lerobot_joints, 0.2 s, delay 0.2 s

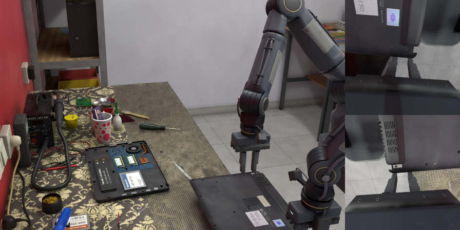R joints 5 38 8 117 -45 34 -49, 406 -175 64, 1 4 -100, 100 0 1, 26. L joints -8 38 -9 117 -28 28 -64, 405 181 64, 1 -4 -100, -100 0 -1, 26. Torso joints 499. Base. Camera 900 859 747, -21 -89 -41, -97 23 1
{"right_j1.pos": 4.6, "right_j2.pos": 38.4, "right_j3.pos": 8.4, "right_j4.pos": 116.5, "right_j5.pos": -44.8, "right_j6.pos": 33.8, "right_j7.pos": -48.9, "right_grip.pos": 24, "left_j1.pos": -8.4, "left_j2.pos": 38.1, "left_j3.pos": -8.7, "left_j4.pos": 116.7, "left_j5.pos": -27.6, "left_j6.pos": 28.1, "left_j7.pos": -63.6, "left_grip.pos": 24, "t1.pos": 499.0, "forward.pos": 0.0, "left.pos": 0.0, "turn_left.pos": 0.0}

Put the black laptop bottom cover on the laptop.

{"right_j1.pos": 4.9, "right_j2.pos": 38.5, "right_j3.pos": 9.0, "right_j4.pos": 116.6, "right_j5.pos": -44.4, "right_j6.pos": 33.3, "right_j7.pos": -49.4, "right_grip.pos": 24, "left_j1.pos": -8.1, "left_j2.pos": 38.1, "left_j3.pos": -8.0, "left_j4.pos": 116.7, "left_j5.pos": -27.0, "left_j6.pos": 27.8, "left_j7.pos": -63.8, "left_grip.pos": 24, "t1.pos": 499.0, "forward.pos": 8.5, "left.pos": -12.0, "turn_left.pos": 0.1}
